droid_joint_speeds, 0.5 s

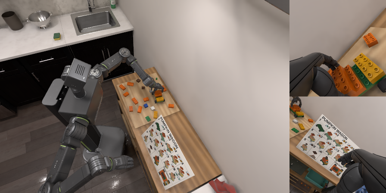R joints 122 99 -90 131 -78 81 -170, 360 -338 1152, 0 0 -100, 91 42 0, 81, tips 13 -10 103, 18 89 104, 3 90 105, -11 90 102, -24 88 86. L joints 86 65 -108 106 40 -58 83, 546 338 901, 3 1 -100, -93 -36 -3, 66, tips 13 1 104, 20 -78 106, 5 -79 105, -8 -34 52, -18 -33 47. Torso joints 740. Base. Camera 480 -497 2068, -4 55 -83, 99 10 2

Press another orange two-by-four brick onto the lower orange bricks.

[0.00, 0.00, 0.00, 0.00, 0.00, 0.00, 0.00, 0.00, 0.000, 0.000, 0.000, 0.000, 0.000, 0.000, 0.000, 0.000, 0.000, 0.000, 0.000, 0.000, 0.000, 0.000, 0.000, 0.04, -0.30, 0.00, 0.16, -0.03, -0.13, 0.08, 0.69, 0.002, -0.043, -0.006, -0.002, 0.016, -0.001, 0.000, 0.018, -0.003, 0.000, 0.000, -0.005, -0.001, 0.000, -0.004, 0.000, 0.000, 0.000, 0.000]
